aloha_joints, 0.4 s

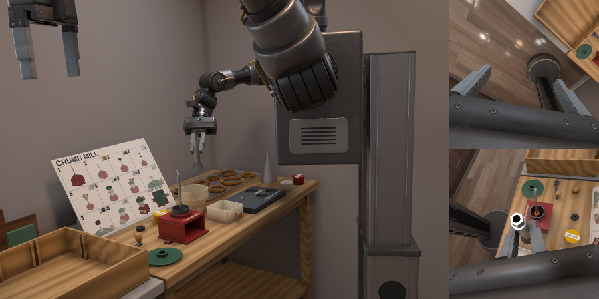R joints 90 71 -96 115 -51 29 -129, 438 -295 264, 0 70 -71, 100 0 0, 19. L joints -21 147 29 91 -83 51 120, 462 429 546, 0 0 -100, 0 -100 0, 110. Torso joints 819. Base. Camera 57 1052 539, 20 -96 -20, -98 -19 -6
[-0.368, 2.558, 0.509, 1.587, -1.450, 0.891, 2.097, 1.00, 1.572, 1.245, -1.678, 2.002, -0.892, 0.504, -2.246, 0.17, 0.819, 0.000, 0.000, 0.000]

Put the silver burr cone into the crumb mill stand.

[-0.364, 2.559, 0.511, 1.589, -1.452, 0.892, 2.099, 1.00, 1.653, 1.088, -1.678, 1.994, -0.911, 0.554, -2.192, 0.01, 0.818, 0.000, 0.000, 0.000]
